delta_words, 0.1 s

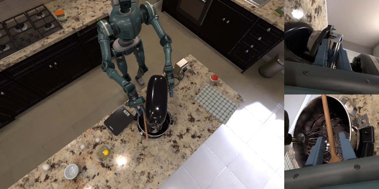R -3 942 264, 41 63 -66, -88 47 -11, 31. L 222 968 412, 8 29 -95, -2 -96 -29, 16. Camera 2080, 0 92 40, 100 0 0

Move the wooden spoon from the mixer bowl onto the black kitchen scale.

R right 12 down 15 near 16 close 7 L right 1 down 2 near 1 tipaway 0 close 7
